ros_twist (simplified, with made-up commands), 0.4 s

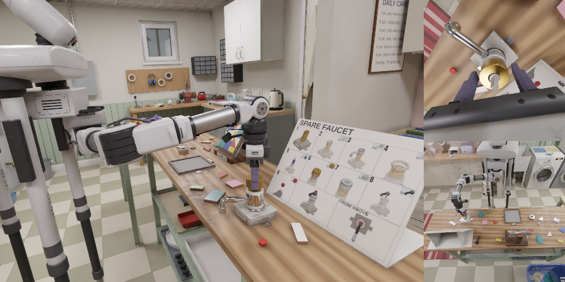R 744 -272 118, -1 0 -100, 39 92 0, 66. Base. Camera 465 -913 439, 22 94 -26, 97 -24 -6

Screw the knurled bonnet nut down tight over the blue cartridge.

twist: {linear: {x: 0.000, y: -0.001, z: -0.002}, angular: {x: 0.00, y: 0.00, z: 0.49}}
gripper: {position: 0.066}
cmd_vel: {linear: {x: 0.000, y: 0.000}, angular: {z: 0.000}}
